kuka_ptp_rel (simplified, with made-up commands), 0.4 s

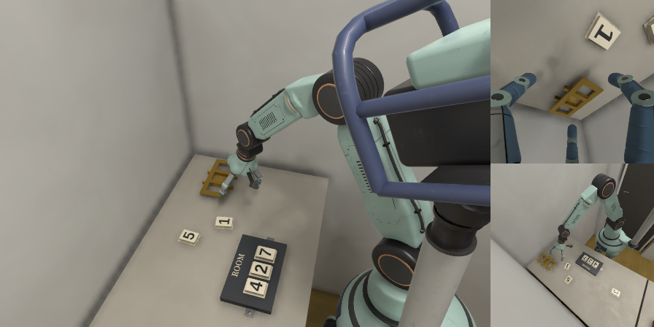R joints 12 22 110 5 23 -42, 516 -112 111, 31 -6 -95, 86 44 25, 121, tips 0 -69 146, 59 34 146, -59 34 146. Torso joints 282. Base. Camera 26 543 920, 42 -61 -67, -83 -56 -2

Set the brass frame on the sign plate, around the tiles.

PTP_REL {A1 3.41, A2 16.41, A3 -29.93, A4 -1.83, A5 20.76, A6 18.17}
GRIP(121.4)
